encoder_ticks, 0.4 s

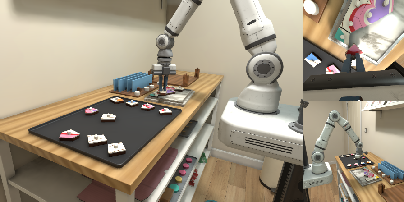R joints 4 22 124 0 34 45, 480 -30 956, 0 0 -100, -75 -66 0, 11. Torso joints 538. Base. Camera 107 847 1200, 42 -85 -31, -89 -45 4
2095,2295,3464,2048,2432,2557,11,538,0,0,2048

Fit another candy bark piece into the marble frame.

2152,2323,3426,2040,2444,2749,0,538,0,0,2048
